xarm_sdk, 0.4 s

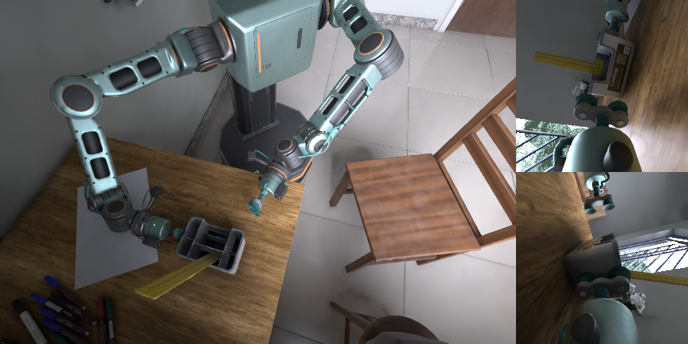R 527 -507 50, 71 70 -8, 5 6 100, 0. L 547 -334 60, 49 -87 -8, -3 7 -100, 40. Camera 760 -402 663, -44 19 -88, 47 88 -5
right.set_servo_cartesian([527.1, -506.9, 49.8, 94.5, 0.2, 134.5])
right.set_gripper_position(0)
left.set_servo_cartesian([547.2, -333.7, 60.3, -94.4, 0.5, -150.5])
left.set_gripper_position(850)

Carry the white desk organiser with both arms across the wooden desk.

right.set_servo_cartesian([519.4, -492.5, 50.3, 93.8, 0.3, 127.4])
left.set_servo_cartesian([559.4, -360.9, 54.5, -94.4, 0.5, -150.5])
left.set_gripper_position(0)
